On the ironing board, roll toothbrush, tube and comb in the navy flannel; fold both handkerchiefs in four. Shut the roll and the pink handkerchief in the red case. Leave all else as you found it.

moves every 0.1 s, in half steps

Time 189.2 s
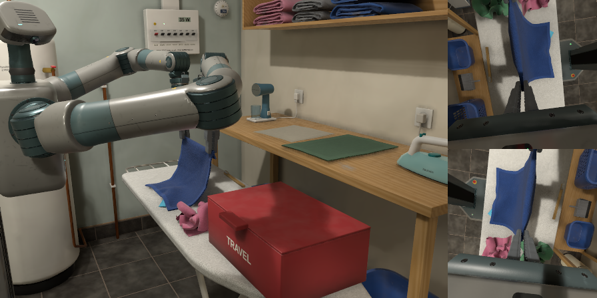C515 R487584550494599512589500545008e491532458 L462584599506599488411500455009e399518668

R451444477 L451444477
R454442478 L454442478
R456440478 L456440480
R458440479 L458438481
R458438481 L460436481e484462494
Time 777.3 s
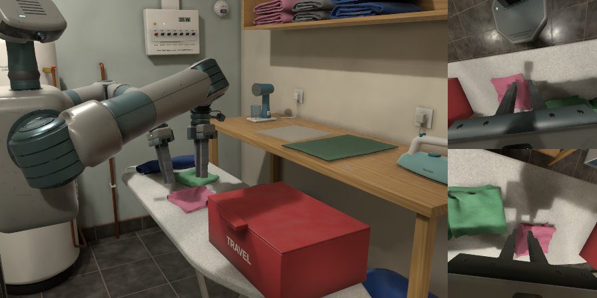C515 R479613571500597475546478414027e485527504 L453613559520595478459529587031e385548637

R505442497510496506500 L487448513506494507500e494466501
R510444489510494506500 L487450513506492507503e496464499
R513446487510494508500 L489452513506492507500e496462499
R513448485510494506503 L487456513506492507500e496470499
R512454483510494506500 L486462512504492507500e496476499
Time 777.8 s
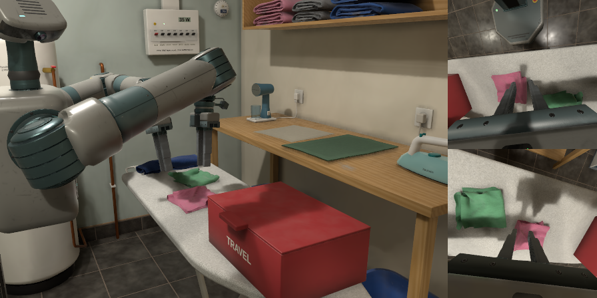C515 R481601569497598482550486415030e489520498 L451603562517597483453523585034e384541637

R512458481508496506500 L488466511503494505500
R510468481505496505500 L492474508503496503500
R508476484505498503500 L493482506503496503500
R503486489502498501500
R502490493 L496494499
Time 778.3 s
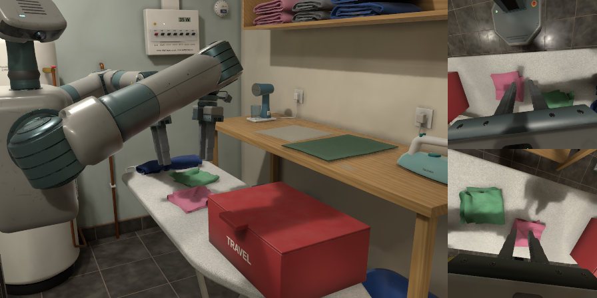C515 R483596567494599486552491415030e493516492 L449599564515598484450521584034e383538637

hold
hold
R500498498
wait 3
R499498496
hold
hold
R505494485
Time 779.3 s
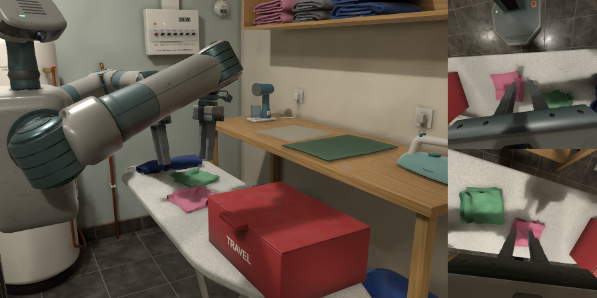C515 R483596567494599486553491415030e493516492 L449599564515598485450521584034e383538637

R508488473502500500506
R514480455
R518472438504502499507
R524464420504502499500
R528460405504502499507
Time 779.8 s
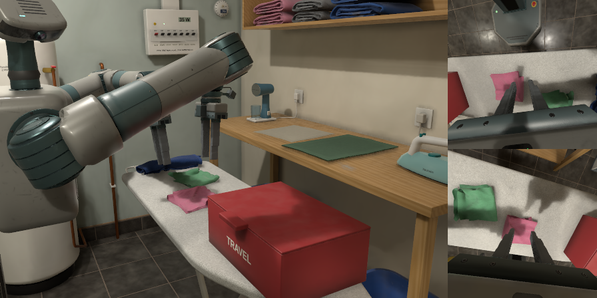C515 R486592557495599488552492415051e498512483 L449599564515598485450521584034e383538637

R529456396503502497500
R529458390503502497507
R527460389503502497500
R527464389504502499507 L500498498
R524468387504502499500
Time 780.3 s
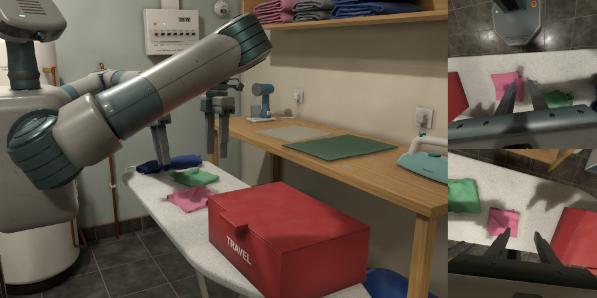C515 R492584536497600491551494414065e506503461 L449599564515598484450521584034e383538637

R524474385504502499506e523476383
R523478383504504499500
R523484383503504497506
R521488382
R517492383503502497504
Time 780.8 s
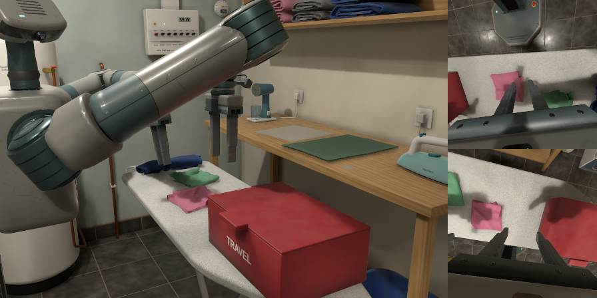C515 R497581513498600494549496413081e510499436 L449599564515598485450521584034e383538637

R515494381
R512494380504502499505
R510496380504504499500e497508375
R508496379504504499505
R506496379
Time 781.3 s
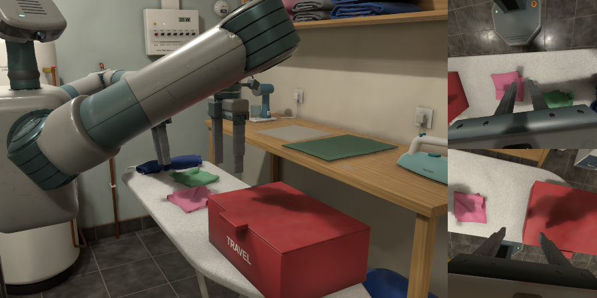C515 R499580490499600498547498412091e510500411 L449599564515598485450521584034e383538637

R504496380501502498505
R504496382501502498500
R502496382503504497506
R502498380e464534375
R501500383503504497500
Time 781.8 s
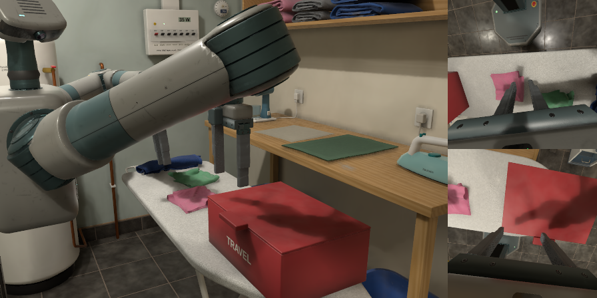C515 R500580467501600500545500411102e505506384 L449599564515598485450521584034e383538637

R501506383
R500516387503502497500
R499530402
R497542418501500498503
R496542441
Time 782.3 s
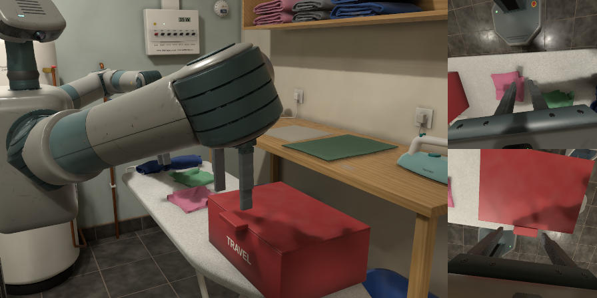C515 R501585447503600502544501410105e496517362 L449599563515598485450521584034e383538637

R496534458
R496522476
R497510488
hold
hold
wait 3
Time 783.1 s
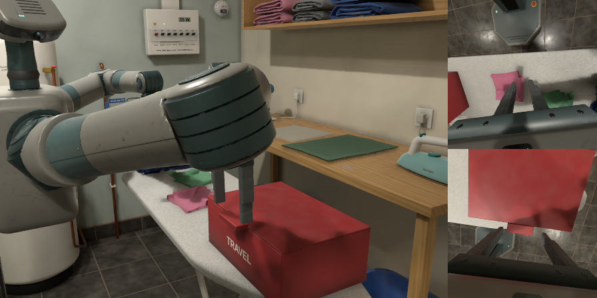C515 R500588443503600502545500410105e494523356 L449599564515598485450521584034e383538637

hold
hold
R498498500
R499498502
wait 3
R496502501
R495506503500500500496
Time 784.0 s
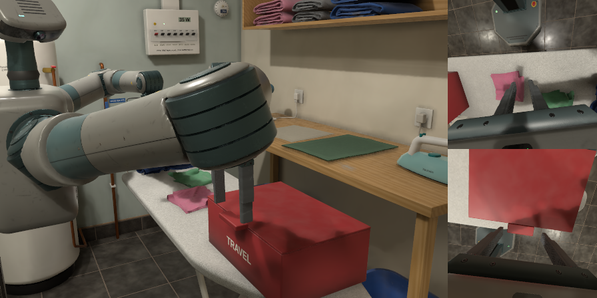C515 R500589443503600502545500410105e494522357 L449599564515598485450521584034e383538637

R494512508
R494518510
R494526510500500498500e510496514
R496532507
R497532505
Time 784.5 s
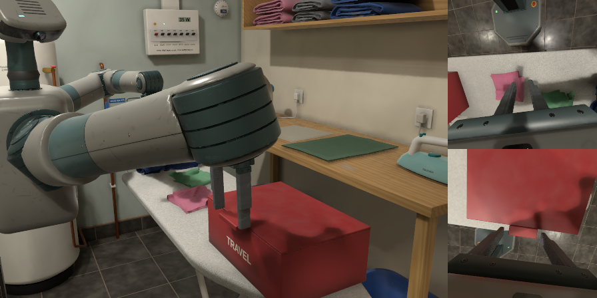C515 R500593445503600502545500410101e496522359 L449599564515598485450521584034e383538637

R498530500500500500497
R498524500
R498518500
hold
hold
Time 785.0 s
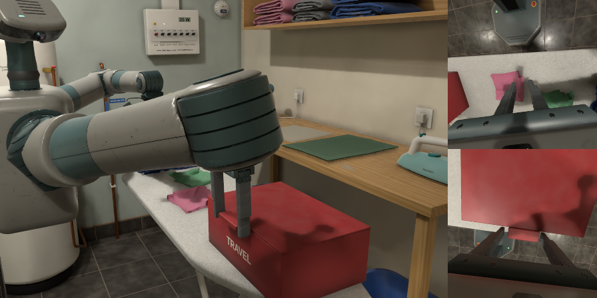C515 R500598445503600502545500410098e497524359 L449599564515598485450521584034e383538637

R498500499
hold
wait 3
R498498500500500500496
hold
hold
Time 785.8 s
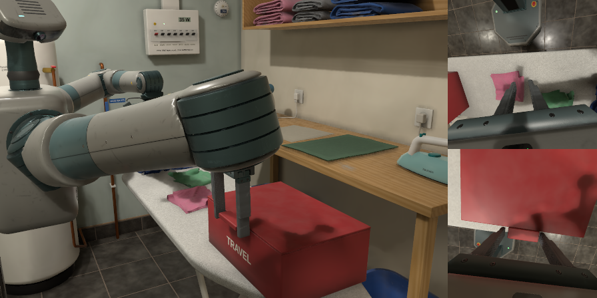C515 R500598445503600502545500410094e497524359 L449599564515598485450521584034e383538637

R498498500500500500496
hold
R498498499500500500496
hold
R498500499500500500496
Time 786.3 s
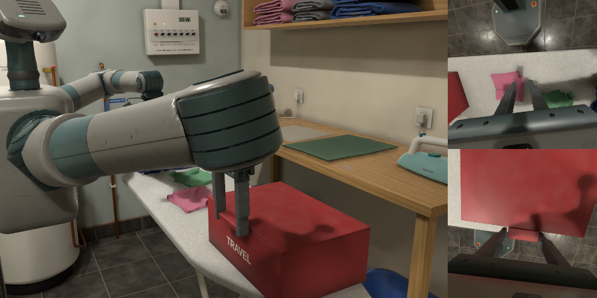C515 R500598445503600502544500410082e497524359 L449599564515598485450521584034e383538637

hold
R498500500500500500496
R498498500
R498498500500500500496
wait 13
R498496500
R499492502
R499488502
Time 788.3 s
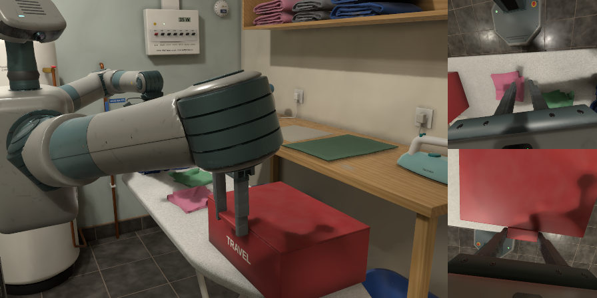C515 R500598445503600501544500410080e497524359 L449599564515598485450521584034e383538637

R499482502
R498480500
R496498499500500500500
R496504499500500498500
hold
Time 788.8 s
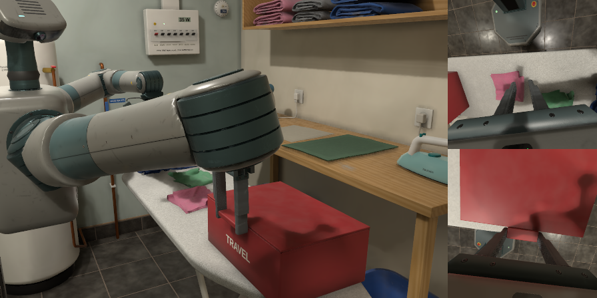C515 R500597445503600502544500410080e497524359 L449599564515598485450521584034e383538637

hold
hold
hold
R498494500
R498490500
R498488500
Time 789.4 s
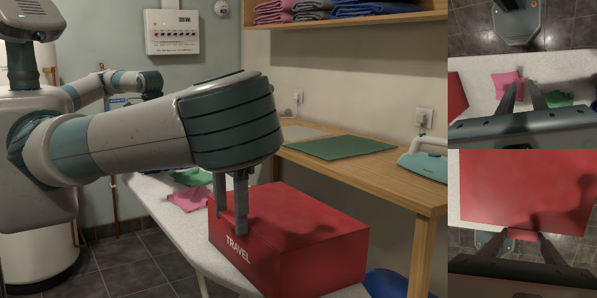C515 R500597445503600501544500410080e497524359 L449599564515598485450521584034e383538637

R498486500
R498486500501498498500
R498486499
R498488500
R498490500500498500500
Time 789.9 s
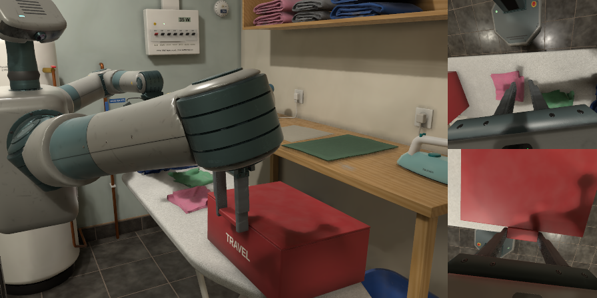C515 R500596445503600502544500410080e496524359 L449599564515598485450521584034e383538637

hold
hold
hold
R496496499 L502498491498500499500
R496498499 L509496479495502497493
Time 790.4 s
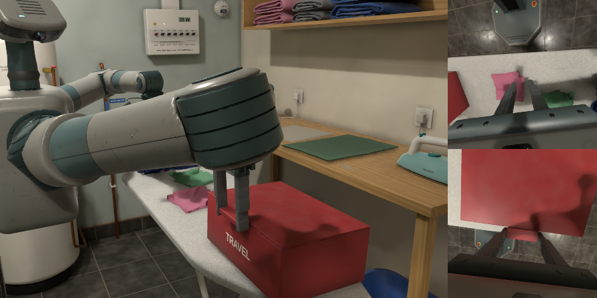C515 R500595445503600502544500410080e496523359 L450599563515598484450521584034e383538637

R496500499 L520492462491502496500
R496502501 L528490446488504495491
R496504501 L537490429484504494500
R496506501 L544490417482504492492
R498506500 L548492410479504491500e564506483
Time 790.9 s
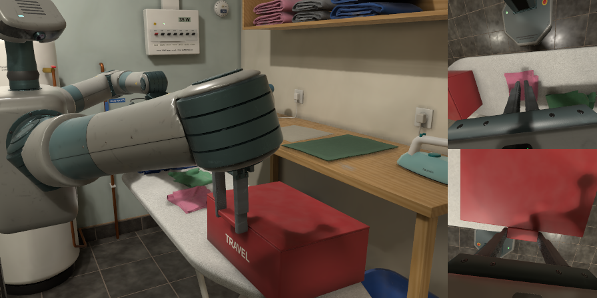C515 R500596445503600502544500410080e497524359 L456597551518595475453530583011e391539635

R498506500 L549492406479506489496
L547492404477506489500
R498502500 L547492404477506489495
R498500500 L547494404477504489500
L547496406479504491500
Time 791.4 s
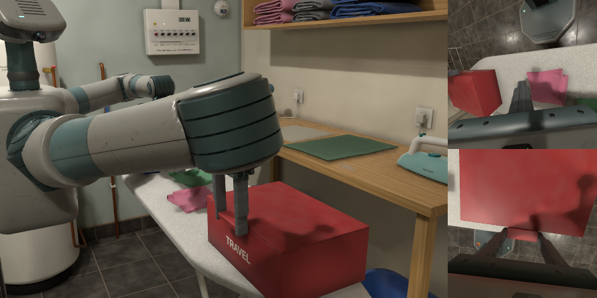C515 R500598445503600502545500410080e497525359 L466596532523589461458545579000e405542631

L547500406481504490500e571524469
L547502406481502490500e568522467
L545504407481502490500
L545508407482502492500
L546510409482502492500
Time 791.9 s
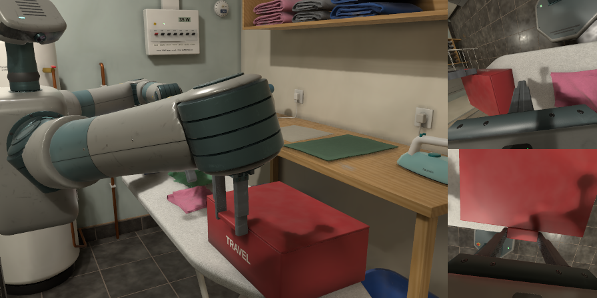C515 R500598445503600502545500410080e497525359 L476597514527582450463557573000e419547624

L545512407482502492500
L544514409482502492500
L542516410483502490500
L540516416484502492500e553546454
L534516428486502493500e544540461
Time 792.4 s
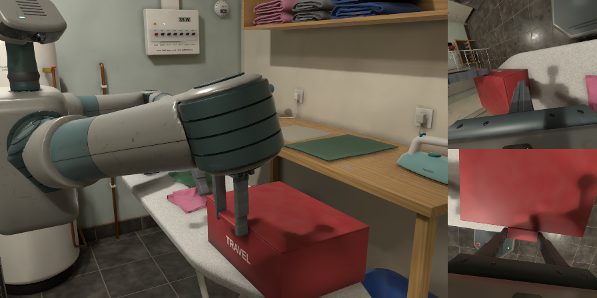C515 R500598445503600502545500411080e497525359 L485600496530574440467567567000e431556615

L527512442488500495500
L519510458490500494500
L510506475
hold
hold
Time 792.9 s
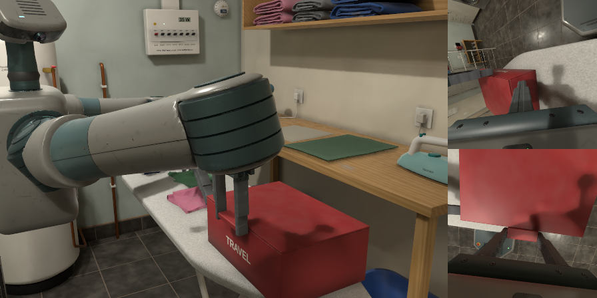C515 R500598445503600502545500411080e497525359 L488602489531571437469571563000e436561610

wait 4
L497498503
hold
hold
L497498503
hold
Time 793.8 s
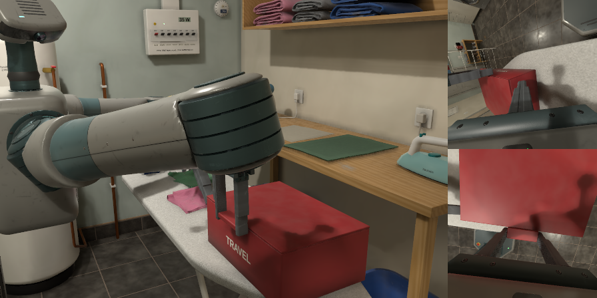C515 R500598445503600502545500411080e497525359 L488602489532571437469571563000e436561610

hold
hold
R498498500500500500490 L498498500
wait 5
L498498499
L499498496
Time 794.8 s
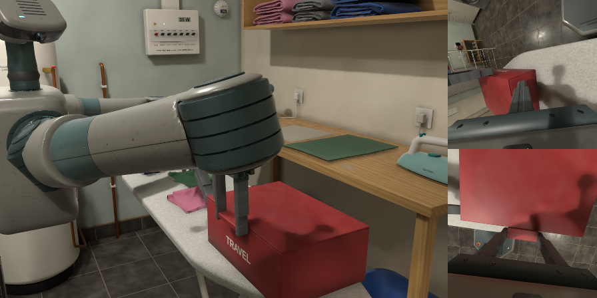C515 R500598445503600502545500411079e497525359 L488602489532571437469571563000e436561611

L501498494
L502498491
L502498491
L502498491
L502498491
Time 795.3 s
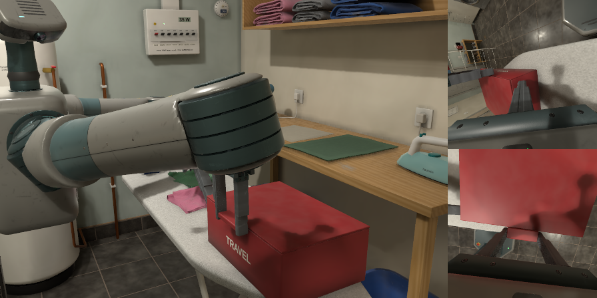C515 R500598445503600502545500411079e497525359 L489602488532571437469571563000e437561609

L502498491
L502498491
L502498491
L502498491
L502498491
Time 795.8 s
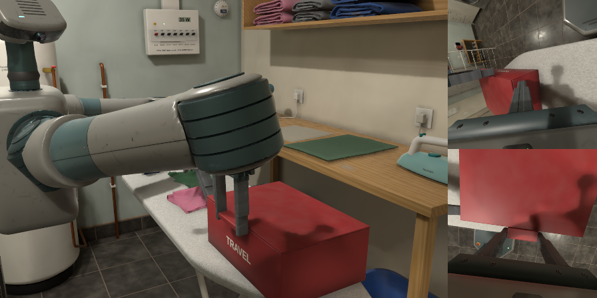C515 R500598445503600502545500411079e497525359 L490602486532571437469571563000e439561608

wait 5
L501498494
hold
hold
hold
hold
R495496505
R495494505
R495490505 L501498494
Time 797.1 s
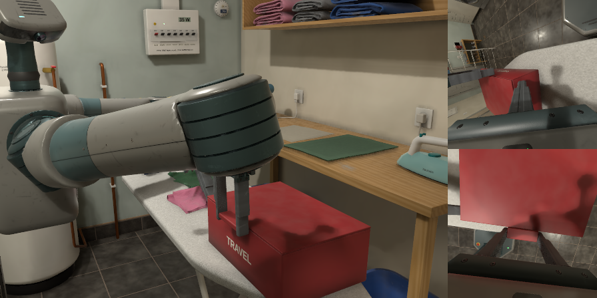C515 R500597444503600501545500410079e497525359 L490602486531571437468570564000e439561607

R495488505
R495486505
R493484506
R493482506
R495482505
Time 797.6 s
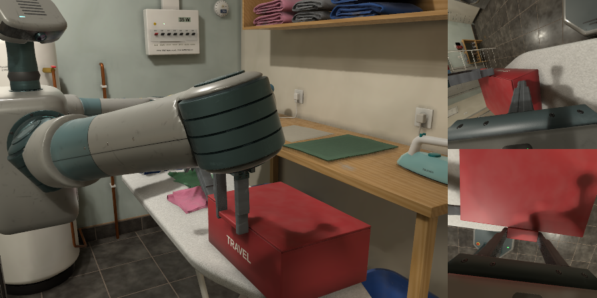C515 R500596444503600500544499410080e497524359 L490602486531571437469571563000e439561607

R496482507 L499502494
hold
hold
L499504494
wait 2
L501504494
L500504492
L502504489
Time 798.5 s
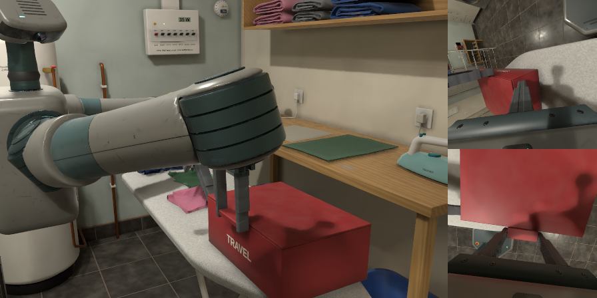C515 R500595444503600499544498410080e497523360 L490601485532571437469571563000e439561607

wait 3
L502504491
L502504489
hold
L502506489
L502508489
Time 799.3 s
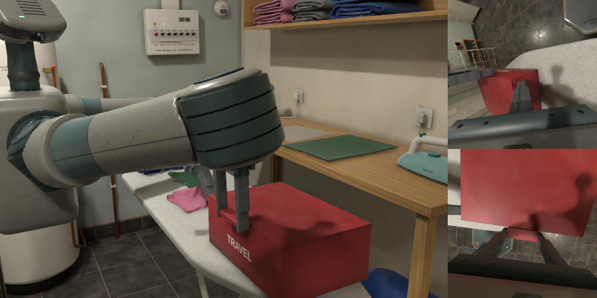C515 R500595444504600499544498410079e497524360 L491601485532571437469571563000e440561607

hold
L502510489
L502510489
L502512489
L502512489
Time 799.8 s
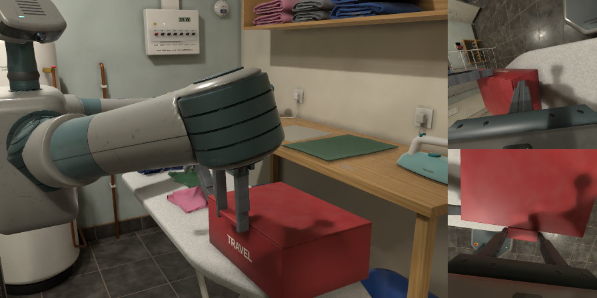C515 R500595444505600499544497410080e497523360 L491602485532571437469571563000e440561607

L502512489
hold
hold
hold
R492494510
R492496510
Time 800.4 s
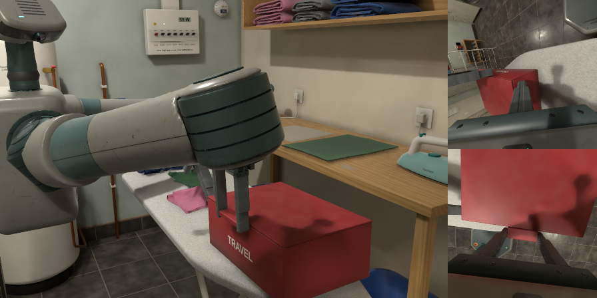C515 R500596444505600499545497411079e497523360 L491602485532570437469571563000e440562607

R492500510
R492502510
R493502512
R495504512
R495506512
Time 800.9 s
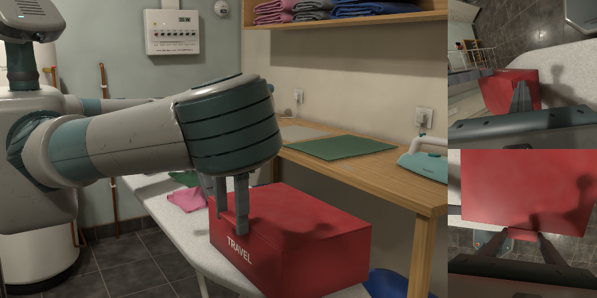C515 R500596443504600501544499410079e496525359 L491602485532570437469571563000e440562607

R495506512 L502510489
hold
R493502514
hold
hold
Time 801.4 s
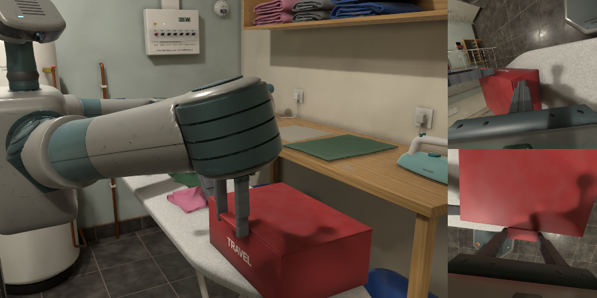C515 R500597443503600501543499410080e496525358 L491602484532570437469571563000e440562607

L502508489
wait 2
L497502503
L493506506500502500500
L485506514501504498500
R495498512 L476506520505506495500
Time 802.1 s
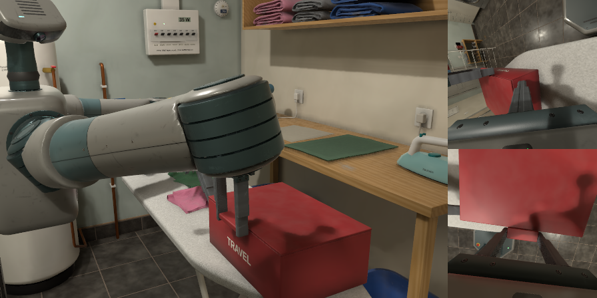C515 R500598444503600501543499410079e497525359 L491603486532570437469571563000e439562608

L459506516507506488500
L447504509510504481500
L438506492511500477500
L441508477514498474500
L456510461514496474500
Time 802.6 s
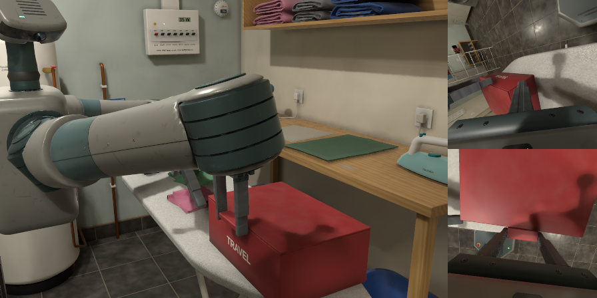C515 R500598445503600501543500410079e497525359 L481605486539570441479570569000e437564609

L471510447517496475500
L486510444513496478500
L496508448512496481500
L500506457509498486500
L501504469508498490500e534504455
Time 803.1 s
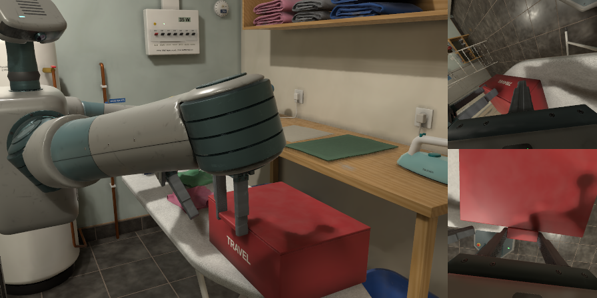C515 R500598445503600501543500410079e497525360 L478607476550569448487565574000e448569595

L500502482e522496470
Le510498489
hold
L498498500
hold
hold
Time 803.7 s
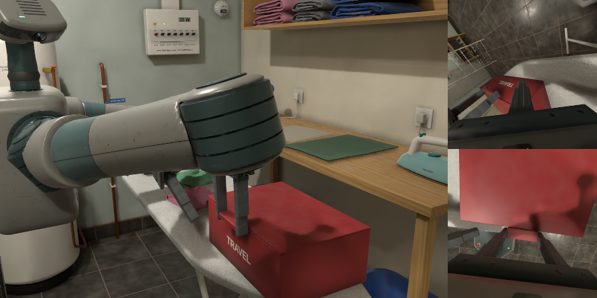C515 R500598445503600501543500410079e497525360 L479607474552569450488564576000e451568591

L501500494501500496500
L505504485504498493500
L510508473509498487500
L517512461513496485500
L525516451518494479500
